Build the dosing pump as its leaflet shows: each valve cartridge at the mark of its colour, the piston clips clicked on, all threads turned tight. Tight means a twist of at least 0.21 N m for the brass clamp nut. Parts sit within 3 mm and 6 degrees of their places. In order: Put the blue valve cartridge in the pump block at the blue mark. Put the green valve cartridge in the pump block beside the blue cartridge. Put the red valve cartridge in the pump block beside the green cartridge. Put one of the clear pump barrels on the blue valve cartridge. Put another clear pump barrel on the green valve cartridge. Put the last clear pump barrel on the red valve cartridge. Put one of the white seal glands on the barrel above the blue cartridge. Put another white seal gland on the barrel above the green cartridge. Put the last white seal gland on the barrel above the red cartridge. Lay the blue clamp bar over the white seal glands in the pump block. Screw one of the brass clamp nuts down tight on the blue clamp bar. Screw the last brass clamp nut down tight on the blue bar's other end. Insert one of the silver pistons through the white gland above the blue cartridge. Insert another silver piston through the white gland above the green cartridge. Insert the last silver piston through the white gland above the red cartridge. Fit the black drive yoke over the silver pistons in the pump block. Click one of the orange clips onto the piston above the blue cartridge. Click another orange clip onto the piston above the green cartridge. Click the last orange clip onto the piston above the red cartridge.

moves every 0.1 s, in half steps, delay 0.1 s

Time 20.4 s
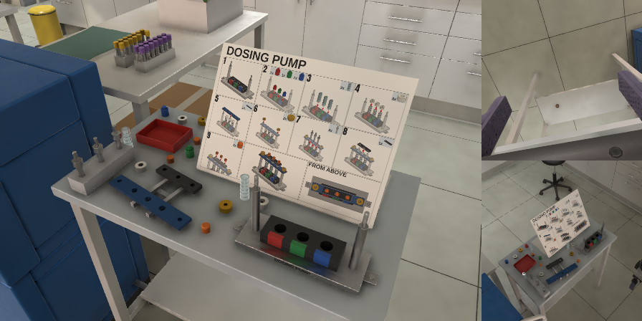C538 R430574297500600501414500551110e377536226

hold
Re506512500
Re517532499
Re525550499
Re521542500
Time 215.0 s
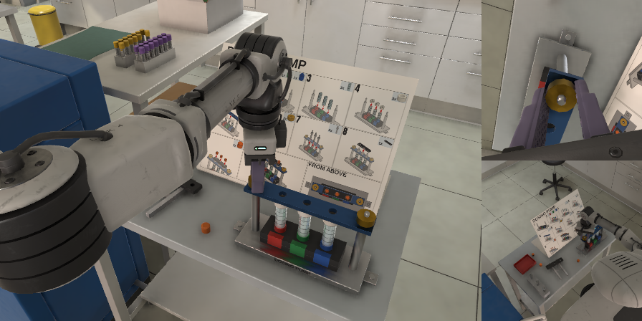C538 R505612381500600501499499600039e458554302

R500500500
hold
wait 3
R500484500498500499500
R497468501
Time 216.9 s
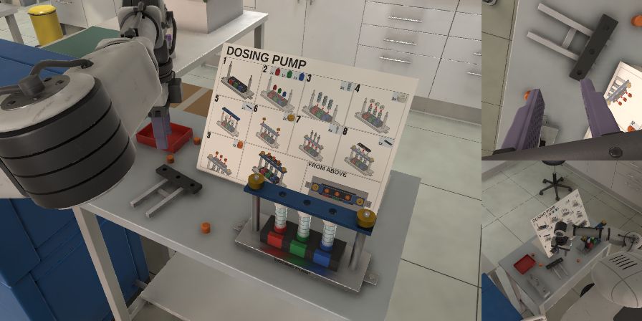C538 R458606407500600500499500600038e462545315

R401514557e516490576
R399516555e514496584
R401516555e510496589
R404516554e505496594
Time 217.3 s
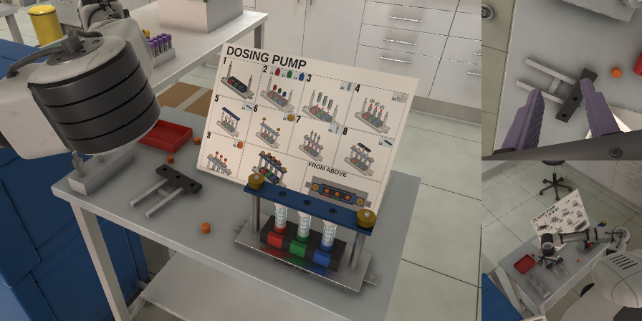C538 R437609418500600500499500600038e465543330

R414514549
R426510542
R444506531
R459504523
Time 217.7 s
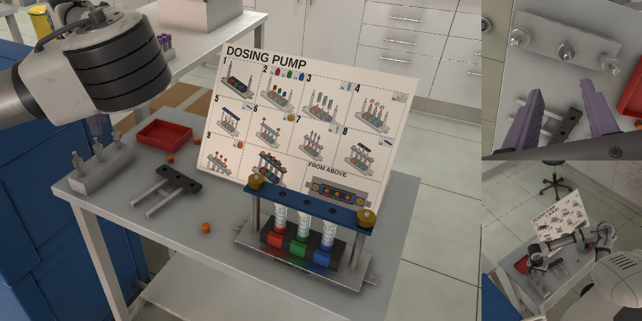C538 R419612428500600500499500600038e465543351

R479502512500498500500
hold
hold
hold
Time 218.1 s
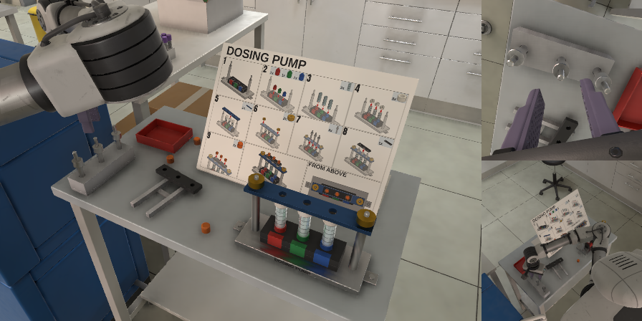C538 R416612430500600499498501600038e465543355

hold
hold
R496514501
R494530500502502501500e503508505
R494542500
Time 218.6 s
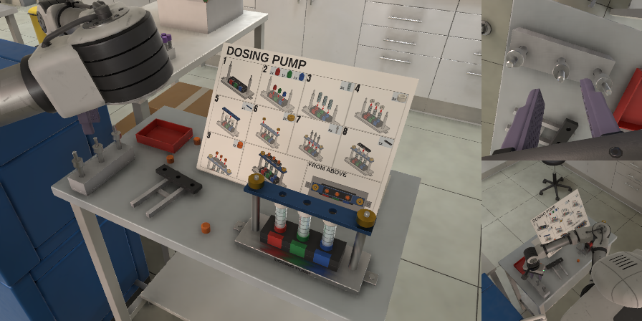C538 R416614430500600500498500600038e465543355

R496544499
R496544499
R498540499
R500532500
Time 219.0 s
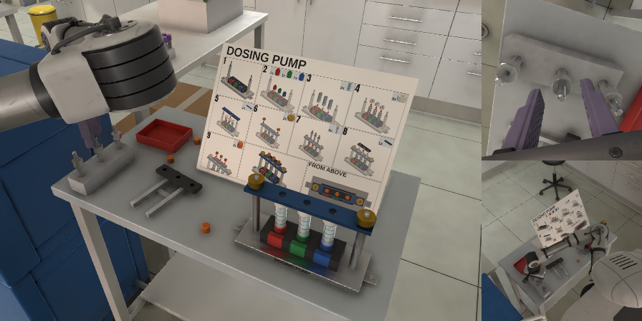C538 R415623430500600500499500600038e466547356

R500522500500500500475
R500512500
R500508500
hold
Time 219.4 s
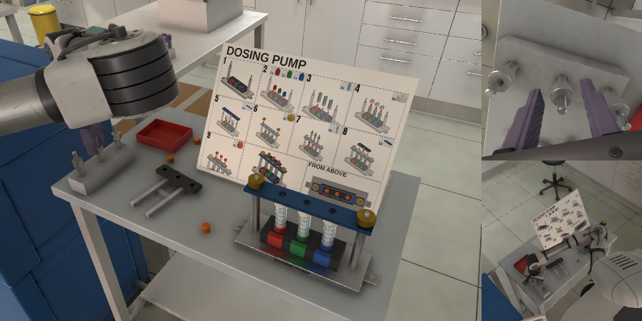C538 R415627430500600500499500600038e466550357

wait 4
R500500500500500500491
hold
hold
R500484500e496486501
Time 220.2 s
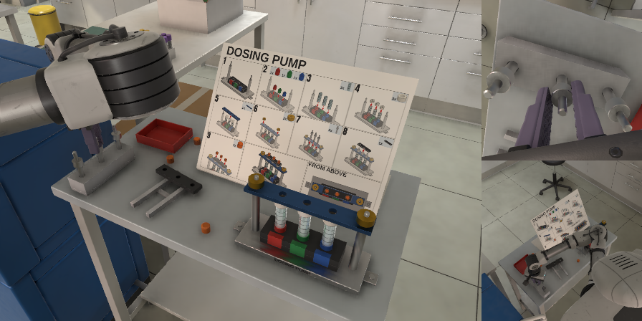C538 R415628430500600500499500600021e466550357

R500468500e495476496
R504446499
R512434495
R538432478
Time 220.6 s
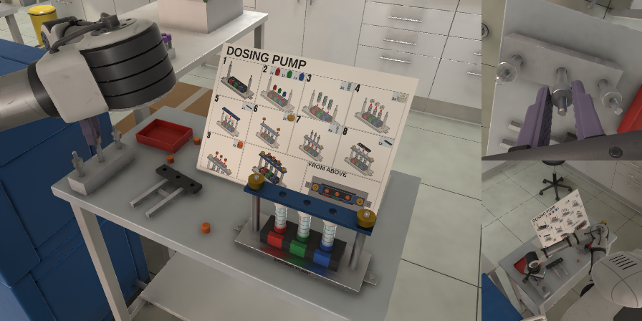C538 R416618429500600500499500600021e465545355

R566440462
R586450451e498484405
R594458447498500499500e494488404
R596462446e490492409
